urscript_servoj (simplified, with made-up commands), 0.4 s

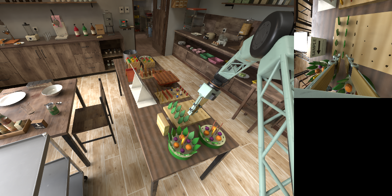R joints -17 56 80 24 64 -53, 781 363 95, -39 27 -88, 73 -50 -47, 17. Torso joints 153. Base. Camera 48 260 788, 62 45 -64, 59 -80 0
servoj([-0.3007, 0.9795, 1.3957, 0.4209, 1.1194, -0.9256])
rq_move(230)
set_torso([0.153])
set_base([0.000, 0.000, 0.0000])

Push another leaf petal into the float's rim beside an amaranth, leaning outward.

servoj([-0.3138, 0.9954, 1.4273, 0.4364, 1.0727, -0.9386])
set_base([0.000, 0.000, -0.0002])
